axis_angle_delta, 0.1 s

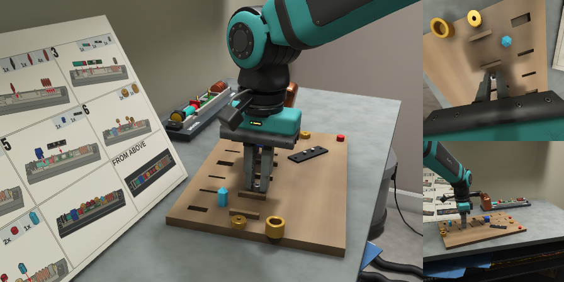R 539 -105 31, 0 0 -100, 95 30 0, 13. Camera 218 395 358, 58 -71 -40, -77 -64 1

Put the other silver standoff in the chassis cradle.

position: 0.0 0.0 0.8; gripper: 0.7
